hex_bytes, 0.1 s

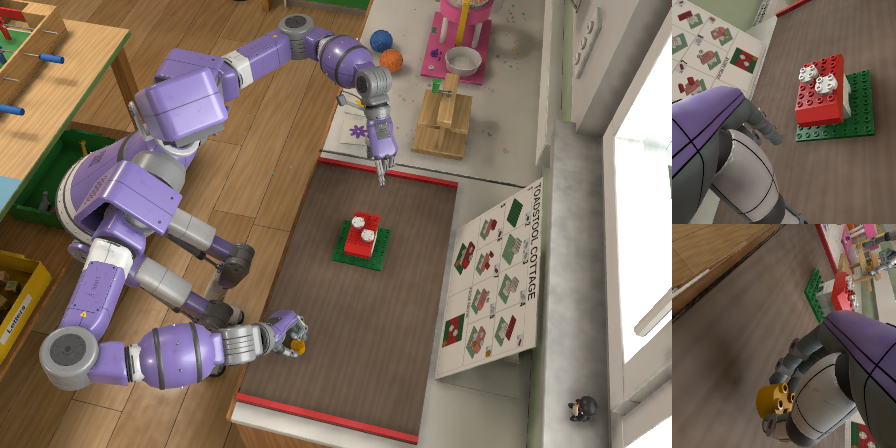R -82 1239 554, 46 88 -12, 25 0 97, 25, tips 15 25 124, 24 65 126, 7 65 125, -10 40 63. L 108 1160 1003, 0 100 0, -27 0 96, 56, tips 15 2 125, 15 -95 126, 7 -43 74, -10 -40 66. Base. Camera 1290, 0 81 58, 100 0 0

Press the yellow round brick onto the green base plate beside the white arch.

7DD9107CB800800800E7580180C7F98008008008017F48018008008008008008008008008006A8800800800800800800800800800800800800800800800
